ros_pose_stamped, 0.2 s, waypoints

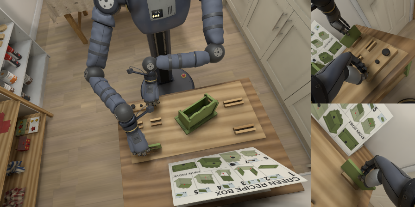R 644 -245 905, 4 -4 -100, 98 19 3, 3, tips 18 38 123, 22 58 125, 4 54 125, -13 50 122, -28 52 109. L 405 -169 862, 0 0 -100, -95 33 0, 6, tips 15 -35 124, 21 -57 126, 4 -55 125, -12 -50 121, -28 -52 109. Camera 816 -138 1685, -43 -1 -90, 24 96 -12
right_pose: {position: {x: 0.6441, y: -0.2454, z: 0.9048}, orientation: {x: 0.638, y: 0.770, z: -0.004, w: 0.029}}
right_gripper: {position: 0.0026}
right_thumb: {thumb_x: 0.0180, thumb_y: 0.0384, thumb_z: 0.1232}
right_index: {index_x: 0.0216, index_y: 0.0581, index_z: 0.1253}
right_middle: {middle_x: 0.0037, middle_y: 0.0540, middle_z: 0.1251}
right_ring: {ring_x: -0.0127, ring_y: 0.0504, ring_z: 0.1217}
right_little: {little_x: -0.0278, little_y: 0.0524, little_z: 0.1094}
left_pose: {position: {x: 0.4053, y: -0.1695, z: 0.8618}, orientation: {x: 0.580, y: -0.814, z: 0.001, w: 0.000}}
left_gripper: {position: 0.0059}
left_thumb: {thumb_x: 0.0150, thumb_y: -0.0353, thumb_z: 0.1240}
left_index: {index_x: 0.0208, index_y: -0.0572, index_z: 0.1262}
left_middle: {middle_x: 0.0042, middle_y: -0.0553, middle_z: 0.1252}
left_ring: {ring_x: -0.0121, ring_y: -0.0498, ring_z: 0.1213}
left_little: {little_x: -0.0276, little_y: -0.0521, little_z: 0.1095}

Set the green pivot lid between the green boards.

right_pose: {position: {x: 0.6344, y: -0.2430, z: 0.9348}, orientation: {x: 0.605, y: 0.793, z: -0.032, w: 0.060}}
right_gripper: {position: 0.0000}
right_thumb: {thumb_x: 0.0165, thumb_y: 0.0773, thumb_z: 0.1002}
right_index: {index_x: 0.0192, index_y: 0.0340, index_z: 0.1134}
right_middle: {middle_x: 0.0044, middle_y: 0.0409, middle_z: 0.1181}
right_ring: {ring_x: -0.0117, ring_y: 0.0450, ring_z: 0.1188}
right_little: {little_x: -0.0277, little_y: 0.0528, little_z: 0.1094}
left_pose: {position: {x: 0.4077, y: -0.1598, z: 0.8918}, orientation: {x: 0.580, y: -0.815, z: 0.004, w: 0.000}}
left_gripper: {position: 0.0000}
left_thumb: {thumb_x: 0.0166, thumb_y: -0.0503, thumb_z: 0.1191}
left_index: {index_x: 0.0200, index_y: -0.0457, index_z: 0.1218}
left_middle: {middle_x: 0.0046, middle_y: -0.0510, middle_z: 0.1232}
left_little: {little_x: -0.0275, little_y: -0.0526, little_z: 0.1095}
